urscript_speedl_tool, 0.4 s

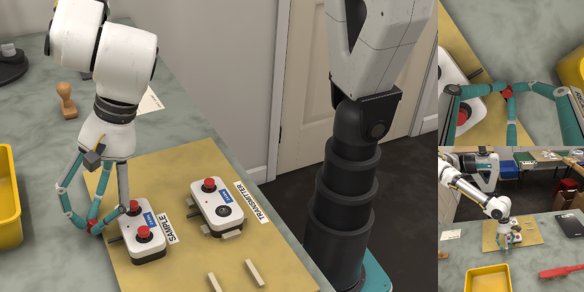R -215 565 539, -31 94 -14, -78 -17 60, 13, tips 0 -15 199, 7 5 198, -12 9 199. Camera 587, -1 61 79, 100 1 0

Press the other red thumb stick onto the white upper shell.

speedl(in_tool([0.019, -0.002, 0.002, 0.19, -0.35, 0.00]), a=5)
rq_move(234)
set_thumb([0.000, -0.007, 0.003])
set_index([0.006, 0.001, 0.001])
set_middle([-0.006, 0.003, 0.002])
